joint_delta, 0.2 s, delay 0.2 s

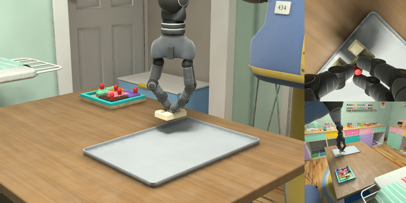R joints 114 21 -113 112 -69 15 50, 678 -9 85, 1 0 -100, -65 76 -1, 0, tips 0 -13 176, 15 11 178, -15 7 178. Torso joints 551. Camera 1444 832 408, -62 -74 -27, -77 64 -1

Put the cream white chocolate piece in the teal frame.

R500503500501498502505500t500503499i500497499m500499499
